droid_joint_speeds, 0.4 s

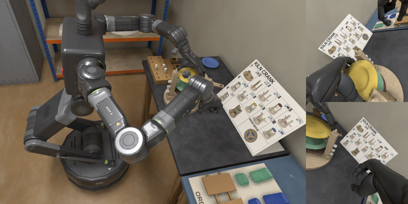R joints 89 74 -66 105 83 -72 16, 499 -363 1002, 0 0 -100, 97 26 0, 20, tips 15 29 124, 24 64 126, 6 64 126, -10 41 66, -22 39 59. L joints 93 8 -73 87 60 -78 45, 529 -108 987, 1 -2 -100, -85 53 -2, 96, tips 16 20 118, 21 -114 120, 4 -112 122, -12 -107 121, -28 -105 102. Torso joints 232. Base. Camera 65 -867 1669, 24 64 -73, 96 -24 11

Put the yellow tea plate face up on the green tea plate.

[0.00, 0.00, 0.00, 0.00, 0.00, 0.00, 0.00, 0.79, 0.000, 0.000, 0.000, 0.000, 0.000, 0.000, 0.000, 0.000, 0.000, 0.000, 0.000, 0.000, 0.000, 0.000, 0.000, -0.12, 0.02, -0.07, 0.04, -0.11, 0.09, 0.04, 0.00, 0.000, 0.000, 0.000, 0.000, 0.000, 0.000, 0.000, 0.000, 0.000, 0.000, 0.000, 0.000, 0.000, 0.000, 0.000, 0.000, 0.000, 0.000, 0.000]
